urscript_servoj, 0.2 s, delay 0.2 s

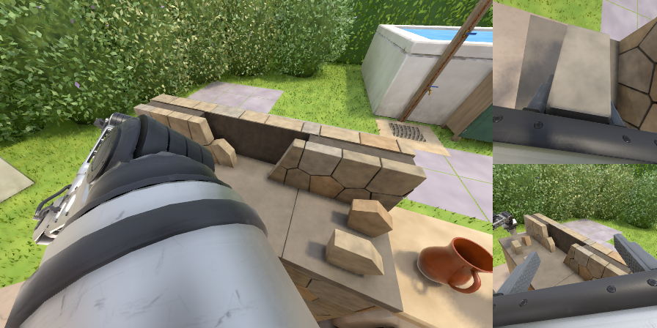R joints 46 36 -6 116 -66 72 -43, 392 -100 1305, 9 99 -7, 94 -7 33, 110. L joints -49 24 84 91 27 -74 -118, -95 751 941, -21 57 -79, 81 56 19, 52. Torso joints 482. Base. Head 63 43. Camera 77 75 1360, 33 65 -69, 89 -45 0
servoj([0.7948, 0.6296, -0.1076, 2.0264, -1.1442, 1.2509, -0.7436]) # right
rq_move(0) # right
servoj([-0.8580, 0.4203, 1.4671, 1.5866, 0.4657, -1.2845, -2.0516]) # left
rq_move(135) # left
set_torso([0.482])
set_base([0.000, 0.000, 0.0000])
set_head([1.0999, 0.7589])

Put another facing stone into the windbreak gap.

servoj([0.7894, 0.6310, -0.1026, 2.0258, -1.1405, 1.2529, -0.7480]) # right
servoj([-0.7844, 0.3838, 1.4654, 1.8358, 0.6123, -1.3909, -1.9658]) # left
rq_move(172) # left
set_base([0.000, 0.000, 0.0003])
